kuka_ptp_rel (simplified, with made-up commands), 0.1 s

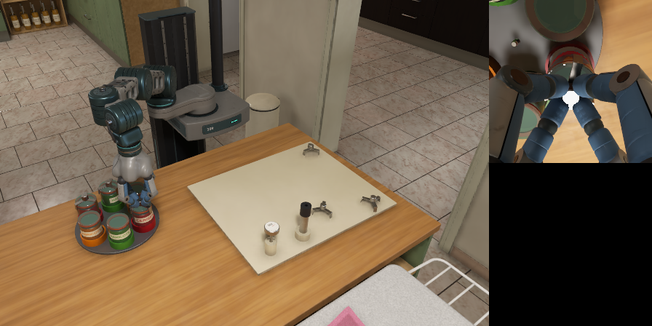R joints 83 -44 60 30 -53 90 -12, 508 -433 106, 0 0 -100, 89 45 0, 14, tips 0 -16 156, 17 0 156, 0 17 156, -16 0 157. Torso joints 579. Base. Camera 1382 -676 847, -67 46 -58, 56 83 0

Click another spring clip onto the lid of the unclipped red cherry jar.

PTP_REL {A1 0.34, A2 -0.37, A3 0.10, A4 -0.11, A5 -0.18, A6 0.00, A7 0.21}
GRIP(21.8)
SET_thumb({thumb_x 0.0, thumb_y -2.7, thumb_z 0.3})
SET_index({index_x 2.7, index_y 0.0, index_z 0.2})
SET_middle({middle_x 0.0, middle_y 2.8, middle_z 0.2})
SET_ring({ring_x -2.9, ring_y 0.0, ring_z 0.2})
